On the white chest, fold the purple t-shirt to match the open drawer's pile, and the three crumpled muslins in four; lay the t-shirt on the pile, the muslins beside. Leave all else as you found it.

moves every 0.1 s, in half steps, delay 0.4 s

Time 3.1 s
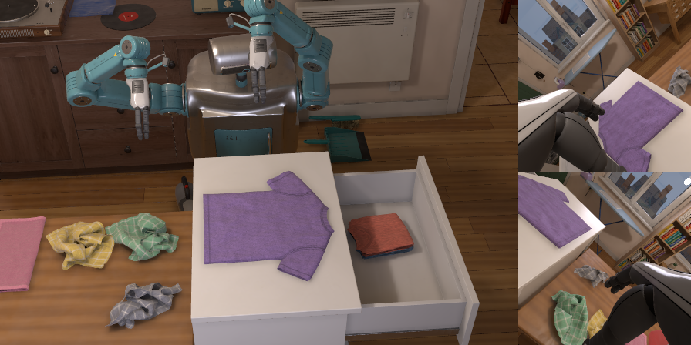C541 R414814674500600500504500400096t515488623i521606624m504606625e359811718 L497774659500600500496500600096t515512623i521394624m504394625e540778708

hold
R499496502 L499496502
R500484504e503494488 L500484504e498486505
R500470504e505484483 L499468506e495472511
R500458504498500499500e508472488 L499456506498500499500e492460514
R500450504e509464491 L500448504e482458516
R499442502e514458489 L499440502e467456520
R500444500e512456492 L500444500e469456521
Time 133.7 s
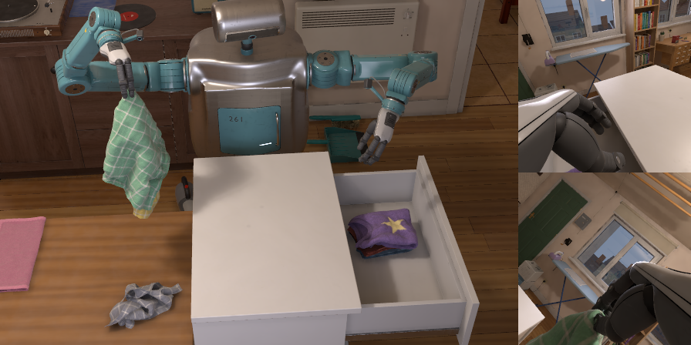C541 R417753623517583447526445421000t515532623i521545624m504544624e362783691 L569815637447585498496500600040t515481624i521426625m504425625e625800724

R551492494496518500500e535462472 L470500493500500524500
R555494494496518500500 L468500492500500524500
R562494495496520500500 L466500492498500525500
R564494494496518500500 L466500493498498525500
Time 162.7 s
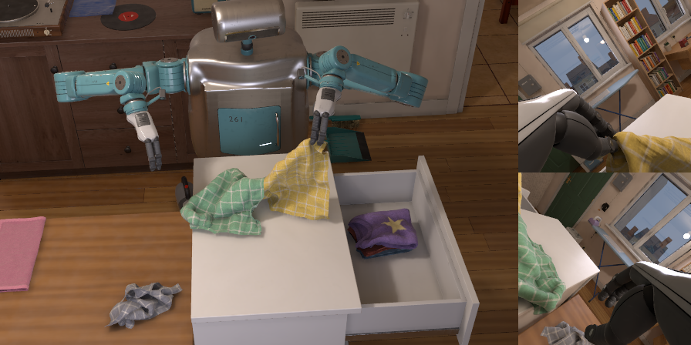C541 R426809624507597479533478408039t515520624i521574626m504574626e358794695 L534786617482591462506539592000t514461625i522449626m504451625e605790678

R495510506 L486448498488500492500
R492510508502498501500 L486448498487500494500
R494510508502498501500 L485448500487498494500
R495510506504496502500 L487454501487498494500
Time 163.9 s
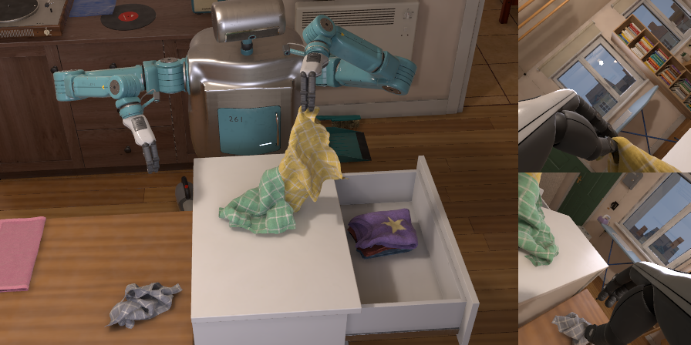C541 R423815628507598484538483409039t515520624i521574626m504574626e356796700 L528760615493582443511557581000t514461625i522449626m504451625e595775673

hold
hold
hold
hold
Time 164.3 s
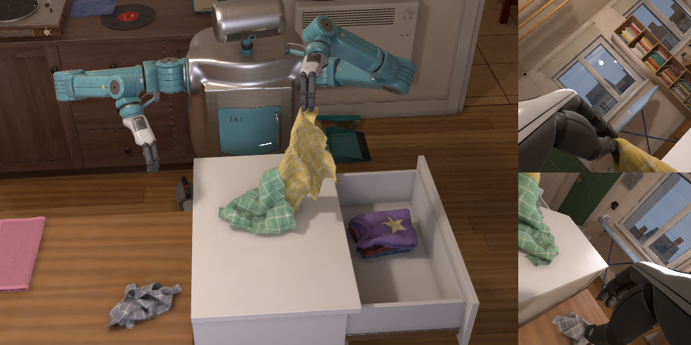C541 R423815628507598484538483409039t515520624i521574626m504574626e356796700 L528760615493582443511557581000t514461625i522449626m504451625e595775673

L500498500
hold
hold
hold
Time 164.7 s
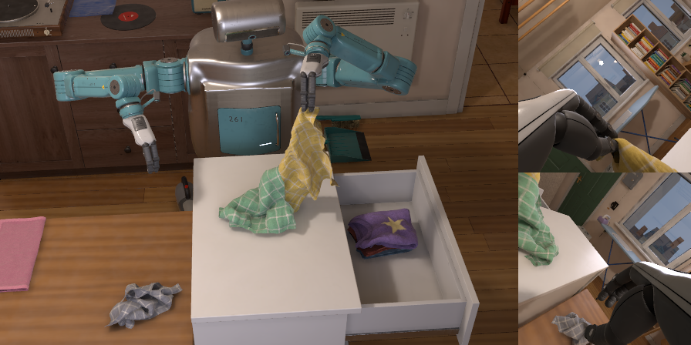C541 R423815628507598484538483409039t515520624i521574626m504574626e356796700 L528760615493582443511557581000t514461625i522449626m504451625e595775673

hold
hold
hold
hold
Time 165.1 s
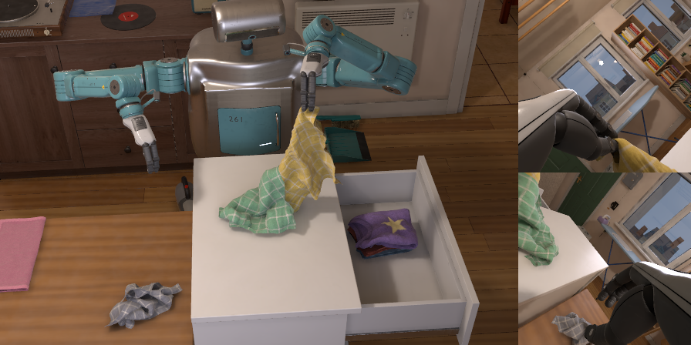C541 R423815628507598484538483409039t515520624i521574626m504574626e356796700 L528760615493582443511557581000t514461625i522449626m504451625e595775673

hold
hold
hold
L498490504498500499500
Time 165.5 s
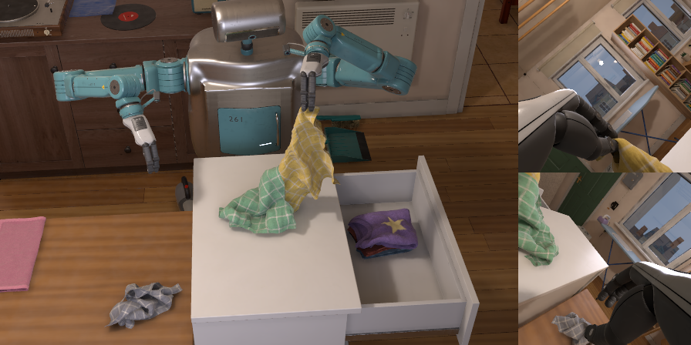C541 R423815628507598484538483409039t515520624i521574626m504574626e356796700 L528760615493582443511557581000t514461625i522449626m504451625e595775673

L498478505494500499500
L494466508488500501500
L492458512486500502500
L490452513486500502500
L490450513487500501500
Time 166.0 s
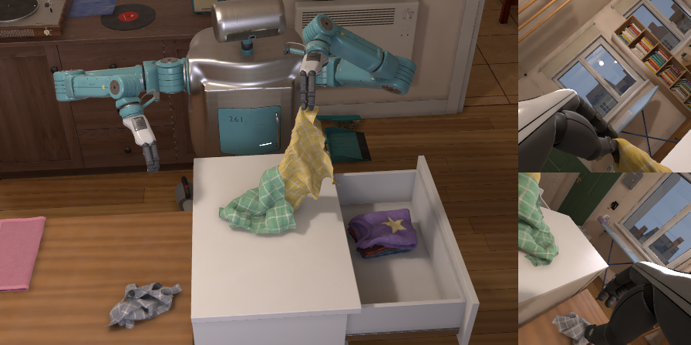C541 R423815628507598484538483409039t515520624i521574626m504574626e356796700 L528759616493582443511558581000t514461625i522449626m504451625e594775673

L488452512487500501500e490476507
L488454512486500502500e490478507
L486454511486500502500e489478506
L484454511486502502500
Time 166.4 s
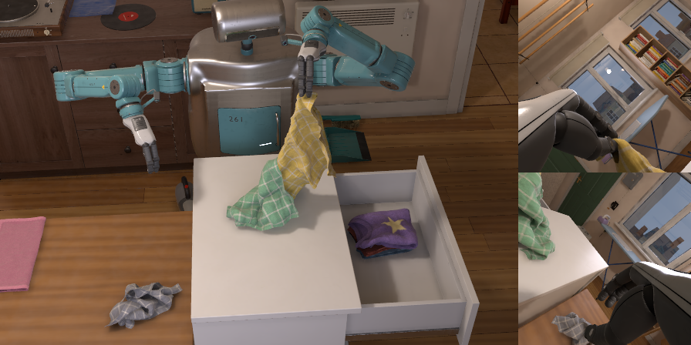C541 R423815628507598484538483409039t515520624i521574626m504574626e356796700 L527750617492576436510565575000t514461625i522449626m504451625e593772673

L484454511486500502500
L484454511487500501500
L483456510488500501500
L480456511488500501500
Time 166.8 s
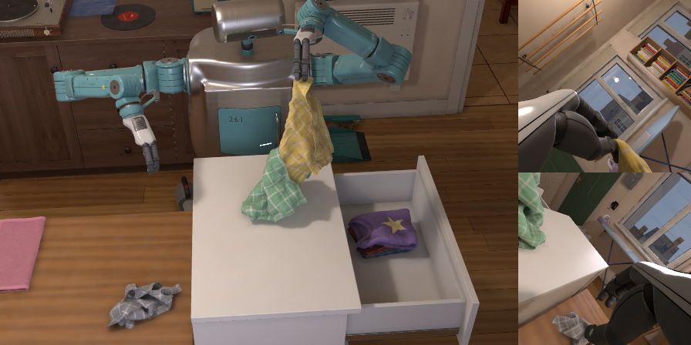C541 R423815628507598484538483409039t515520624i521574626m504574626e356797700 L523739620491568428509573568000t514461625i522449626m504451625e590767674

L480456511488500503500
L480454511486500502500
L478456510487500501500
L475458511488500501500
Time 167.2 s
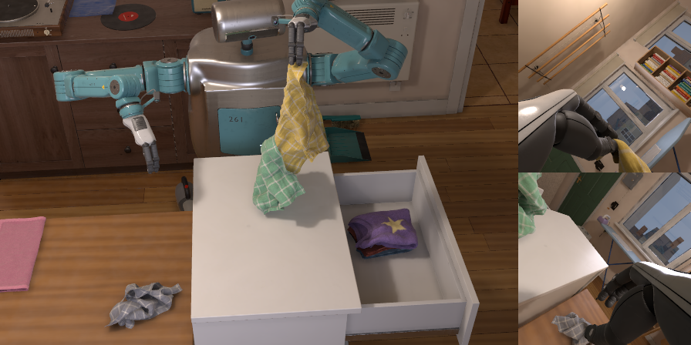C541 R423815628507598484538483409039t515520624i521574626m504574626e356797700 L520729622490562422508579561000t514461625i522449626m504451625e587763675

L479466508490500502500
L486476507493500501500
L495488502496500500500
hold
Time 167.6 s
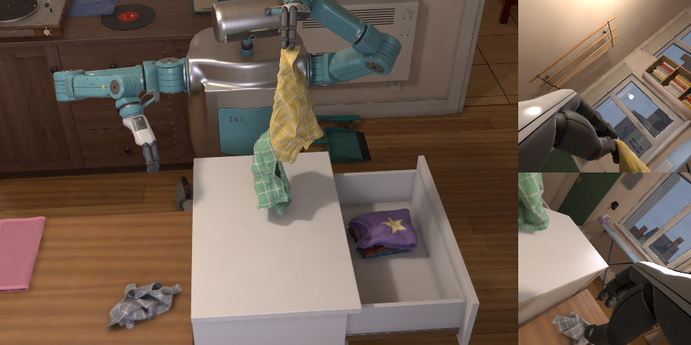C541 R423815628506598484538483409039t515520624i521574626m504574626e356797700 L515719624489554417508584553000t514461625i522449626m504451625e582759675

L500500500
hold
hold
hold
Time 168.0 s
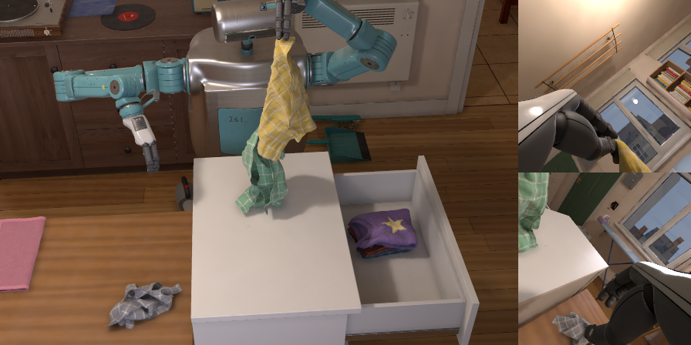C541 R423815628507598484538483409039t515520624i521574626m504574626e356797700 L513715625489550414507586550000t514461625i522449626m504451625e579756675

hold
hold
hold
hold
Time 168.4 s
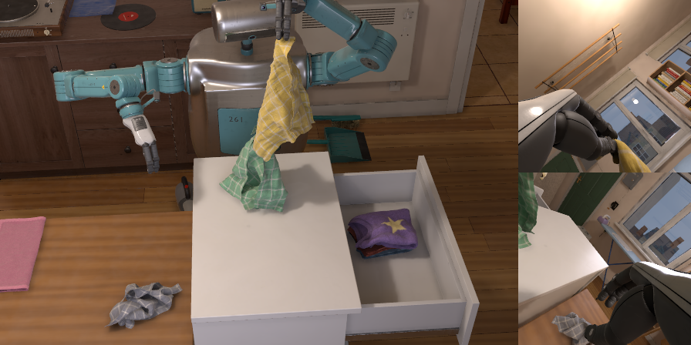C541 R423815628507598484538483409039t515520624i521574626m504574626e356797700 L513715625489550414507587550000t514461625i522449626m504451625e579756675

hold
hold
hold
hold
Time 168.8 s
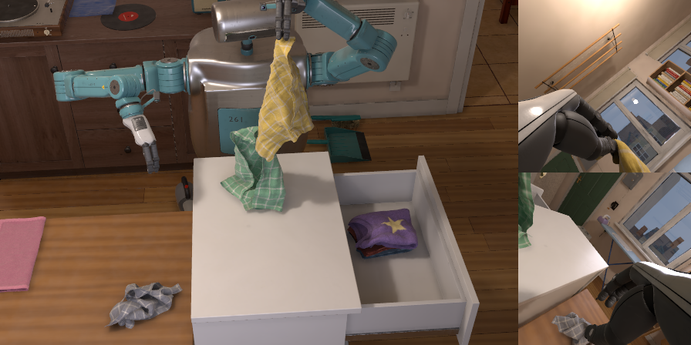C541 R423815628507598484538483409039t515520624i521574626m504574626e356797700 L513715625489550414507587550000t514461625i522449626m504451625e579756675

hold
hold
hold
hold
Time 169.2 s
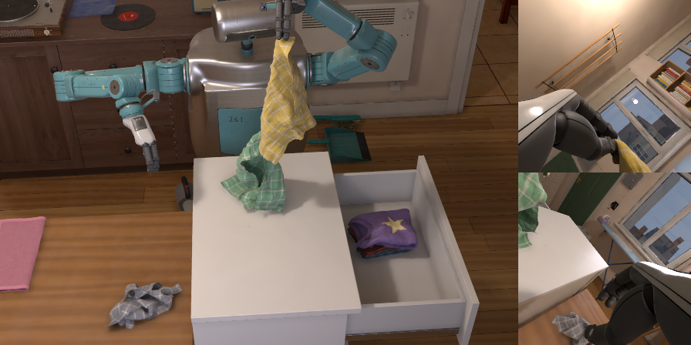C541 R423815628507598484538483409039t515520624i521574626m504574626e356797700 L513715625489550414507587550000t514461625i522449626m504451625e579756675

hold
hold
hold
hold
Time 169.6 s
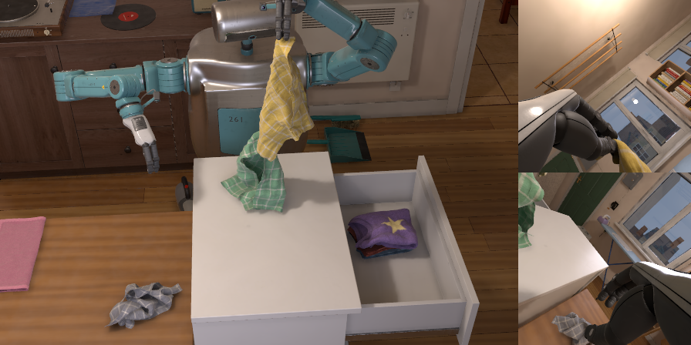C541 R423815628507598484538483409039t515520624i521574626m504574626e356797700 L513715625489550414507587550000t514461625i522449626m504451625e579756675

hold
hold
hold
hold
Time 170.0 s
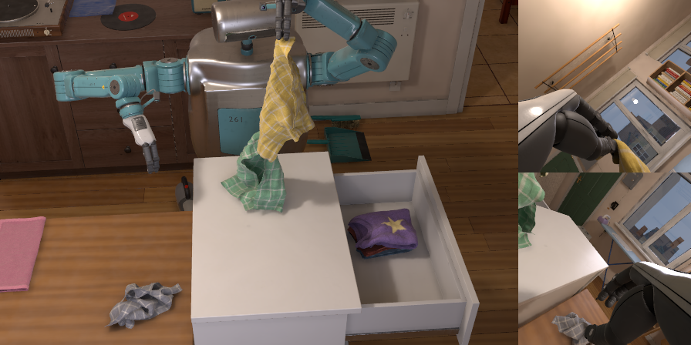C541 R423815628507598484538483409039t515520624i521574626m504574626e356797700 L513715625489550414507587550000t514461625i522449626m504451625e579756675

hold
hold
hold
hold
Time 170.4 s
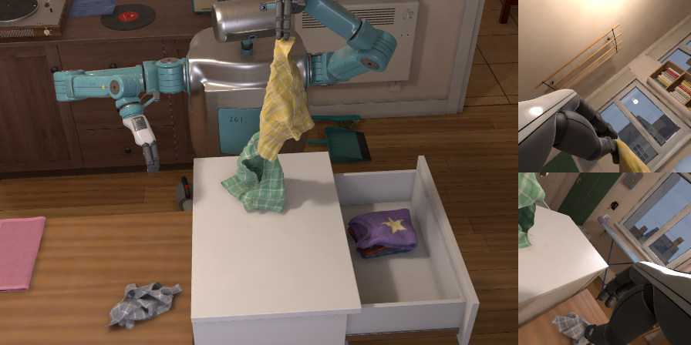C541 R423815628507598484538483409039t515520624i521574626m504574626e356797700 L513715625489550414507587550000t514461625i522449626m504451625e579756675

hold
hold
hold
hold
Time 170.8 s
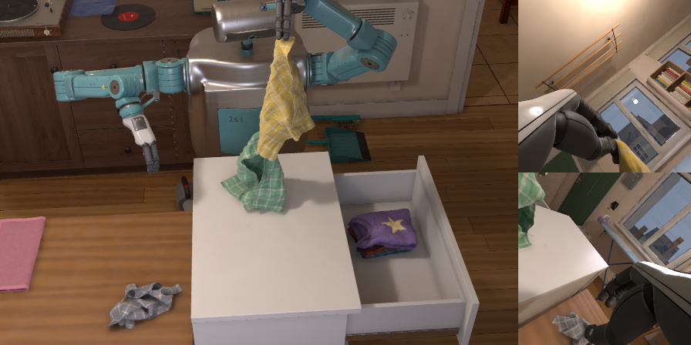C541 R423815628507598484538483409039t515520624i521574626m504574626e356797700 L513715625489550414507587550000t514461625i522449626m504451625e579756675

R502496501502502495500t500499500m500501500
R506492501504502486500t500494500i500506500m500506500
R512488499507504479500t500488500i500512500m500512500
R515484500508506473500t500484500i500516500m500516500
R520484500509506469500t500482500i500517500m500517500
R522484501509506469500
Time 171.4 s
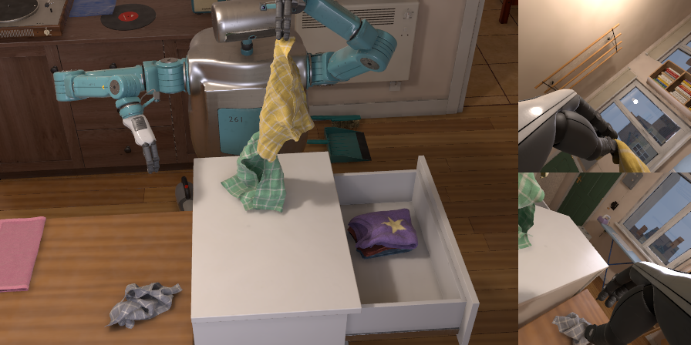C541 R423814628507598484537483409040t515520624i521574626m504574626e356797700 L513715625489550414507587550000t514461625i522449626m504451625e579756675

R524486500509506471500
R526486501509506471500
R529488500509506469500
R529488500509506469500
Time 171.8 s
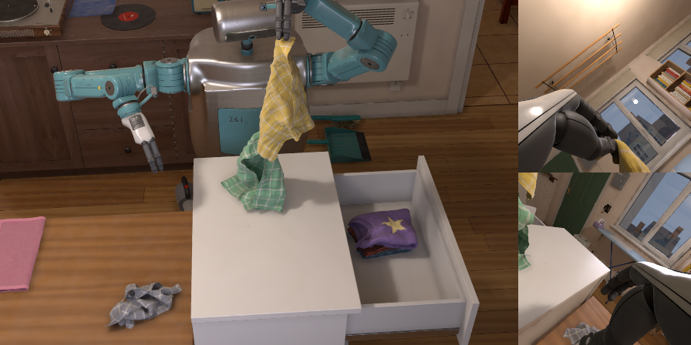C541 R427811628525596489530482406072t515503625i521591626m504591626e356797701 L513715625489550414507587550000t514461625i522449626m504451625e579756675

R530490500509506471500
R534492502509506471500
R536494503509506469500
R537494501509506469500
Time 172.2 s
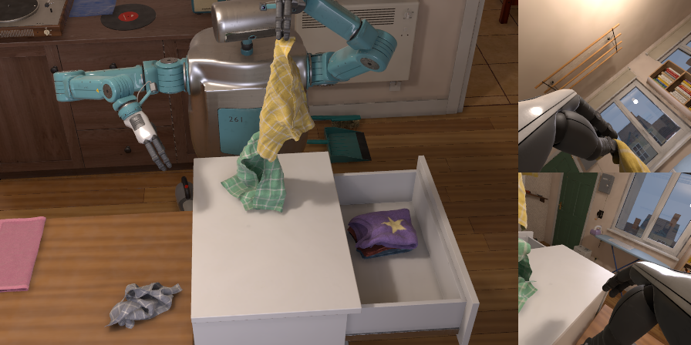C541 R432808628542590493523482404085t515496624i521596626m504597626e356797701 L513715625489550414507587550000t514461625i522449626m504451625e579756675

R537494501509504469500
R539494502509504469500
R543498502511504470500
R548498501511502470500
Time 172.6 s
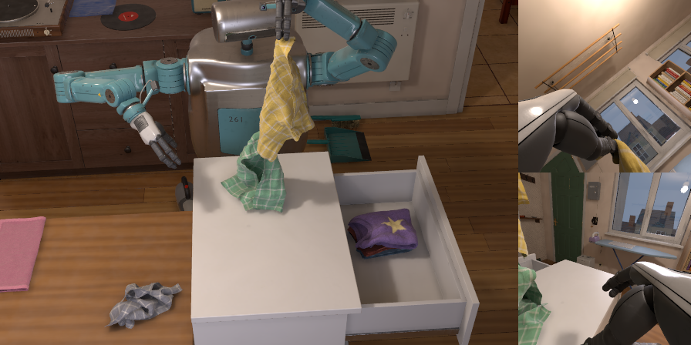C541 R441806629563578497514485402085t515496624i521597626m504597626e356798701 L513715625489550414507587550000t514461625i522449626m504451625e579756675

R552498501510502472500e504498480
R554498502510502472500
R558498502509502469500
R558500502511502470500
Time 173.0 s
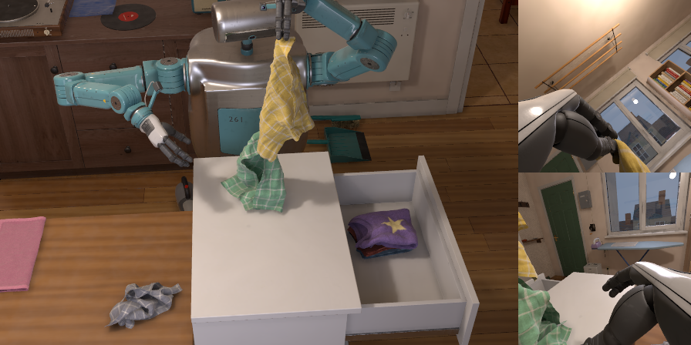C541 R450804629579562500508490401085t515496624i521597626m504597626e356799699 L513715625489550414507587550000t514461625i522449626m504451625e579756675

R549500502509502475500
R536500503505500483500
R519500502504500491500
hold
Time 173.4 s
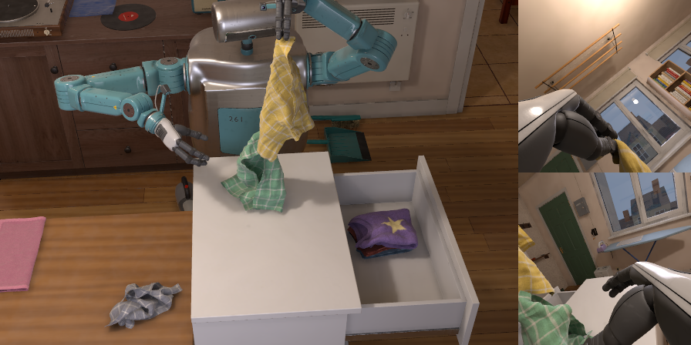C541 R461803630590544503505496400085t515496624i521597626m504597626e358799693 L513715625489550414507587550000t514461625i522449626m504451625e579756675

hold
hold
R509500500
R518500499
